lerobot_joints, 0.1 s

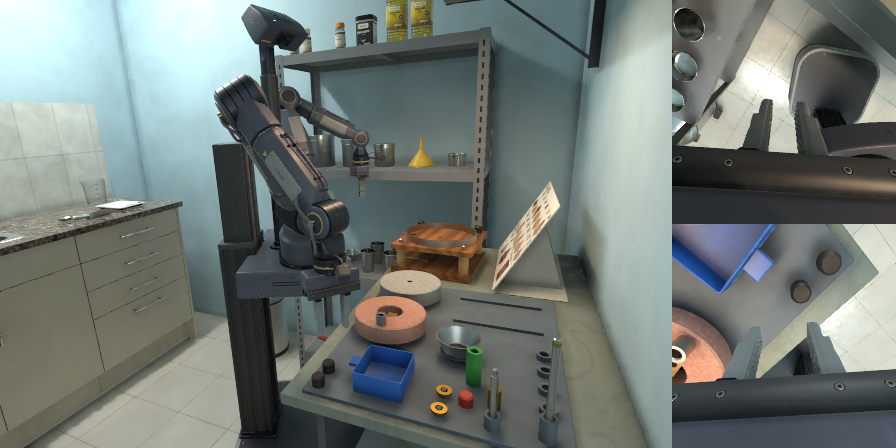R joints -42 -20 -103 120 -42 43 29, 145 -510 100, 0 1 -100, -92 -40 -1, 44. L joints -6 -14 -22 129 -28 61 1, 252 334 212, 0 0 -100, 7 -100 0, 22. Torso joints 547. Base. Camera 180 -1244 503, -2 97 -25, 100 1 -5
{"right_j1.pos": -41.5, "right_j2.pos": -20.1, "right_j3.pos": -103.2, "right_j4.pos": 120.4, "right_j5.pos": -41.8, "right_j6.pos": 43.4, "right_j7.pos": 28.8, "right_grip.pos": 40, "left_j1.pos": -5.7, "left_j2.pos": -14.4, "left_j3.pos": -21.9, "left_j4.pos": 129.1, "left_j5.pos": -28.1, "left_j6.pos": 61.4, "left_j7.pos": 1.3, "left_grip.pos": 20, "t1.pos": 547.5, "forward.pos": 0.0, "left.pos": 0.0, "turn_left.pos": 0.0}

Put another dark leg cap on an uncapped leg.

{"right_j1.pos": -46.6, "right_j2.pos": -24.2, "right_j3.pos": -110.5, "right_j4.pos": 116.1, "right_j5.pos": -45.2, "right_j6.pos": 43.8, "right_j7.pos": 32.7, "right_grip.pos": 40, "left_j1.pos": -5.7, "left_j2.pos": -14.4, "left_j3.pos": -21.9, "left_j4.pos": 129.1, "left_j5.pos": -28.1, "left_j6.pos": 61.3, "left_j7.pos": 1.4, "left_grip.pos": 20, "t1.pos": 547.5, "forward.pos": -0.1, "left.pos": -0.1, "turn_left.pos": 0.0}
